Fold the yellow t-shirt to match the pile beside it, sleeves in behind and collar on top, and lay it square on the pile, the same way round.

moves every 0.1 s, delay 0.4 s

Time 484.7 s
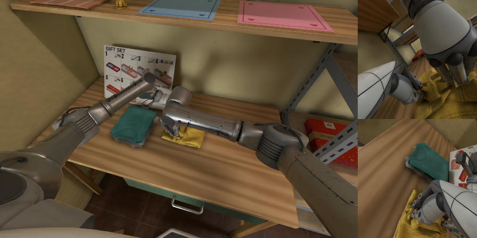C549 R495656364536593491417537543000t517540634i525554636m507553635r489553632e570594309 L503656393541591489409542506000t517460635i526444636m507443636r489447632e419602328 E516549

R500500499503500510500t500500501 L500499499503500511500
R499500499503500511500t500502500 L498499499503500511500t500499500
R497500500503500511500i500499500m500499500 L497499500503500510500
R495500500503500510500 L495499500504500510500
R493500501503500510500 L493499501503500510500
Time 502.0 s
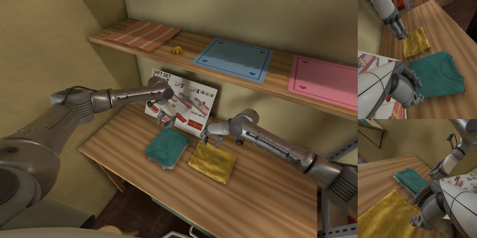C549 R540670361500600500406500534032t515527634i525575636m506574635r489575631e613605284 L478669389458591499411460520014t516465634i525434635m507434635r489433631e419587337 E516549

hold
hold
hold
Le505493505
Le505479510
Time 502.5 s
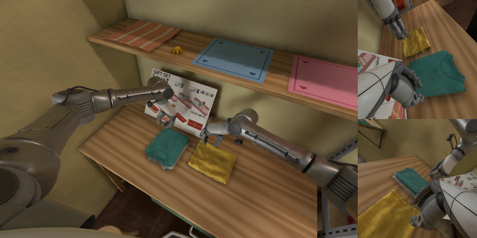C549 R540670361500600500406500534032t515527634i525575636m506574635r489575631e613605283 L478670389459591498411460520014t516465634i525434635m507434635r489433631e420587336 E516549

Le507470514
Le510468514
Le513469513
Le516470512
Le518472511
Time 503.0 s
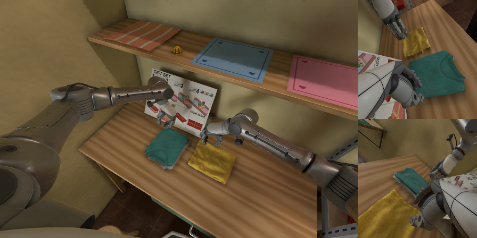C549 R540670361500600500406500534032t515527634i525575636m506574635r489575631e613605283 L478670389458591498411459520014t516465634i525434635m507434635r489433631e420583338 E516549

Le520475510
Ri500499500 Lt500501500i500499500m500499500r500499500e523476509
R501498498t500501500m500499500r500499500 L502498496500498500500t499504500i500495500m500496500r500496500
R503499498 L504497492501496499500t499507500i500492500m500492500r500492500
R504499498500500501500 L505498488502494499500
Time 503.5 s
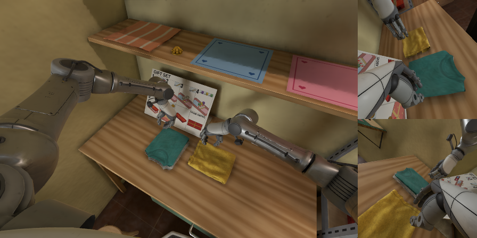C549 R540671361500600500406500534032t515527634i525575636m506574635r489575631e613605283 L477670389458591499411459520014t516465634i525434635m507434635r489433631e425567345 E516549

R504499498 L505498487503493499500t499504500r500496500
R505499498 L507499486503492499500
R506499498500500501500 L508498486503491499500
R507499498 L509498486503491499500e503489501
R507500498500500501500 L509498485503491499500
